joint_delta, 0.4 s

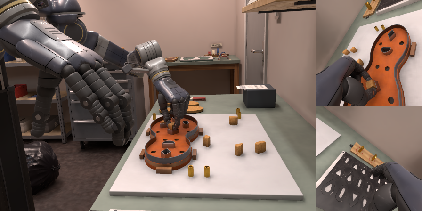R joints 85 69 -48 102 71 -96 2, 418 -443 214, 0 0 -100, 100 0 0, 96, tips 15 -12 123, 21 106 124, 4 106 125, -13 107 122, -28 104 102. L joints 46 63 -88 111 50 -66 24, 450 60 55, 0 -1 -100, -77 64 -1, 4, tips 15 -35 124, 15 -62 125, 6 -45 63, -10 -43 56, -22 -42 51. Torso joints 573. Base. Camera 593 -780 331, -20 95 -24, 98 20 -6

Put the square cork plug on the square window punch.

R501500501501501499500500 L498506508503508491501506t500505500i501495500m500500500r500500500l500500500 B500500500
